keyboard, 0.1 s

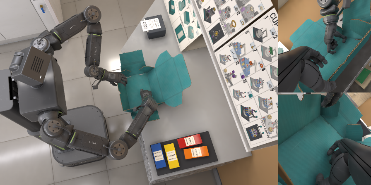R 12 1533 528, 2 100 -1, -19 1 98, 32, tips 12 9 91, 13 70 91, 5 37 62, -8 33 56, -18 33 50. L -125 1469 598, 28 96 -2, -96 28 5, 44, tips 13 -11 104, 18 -67 105, 4 -67 105, -11 -68 102, -23 -70 92. Base. Camera 1534, -1 94 35, 100 1 0

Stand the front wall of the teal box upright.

R> z4 L> d1 f7 s2 l1
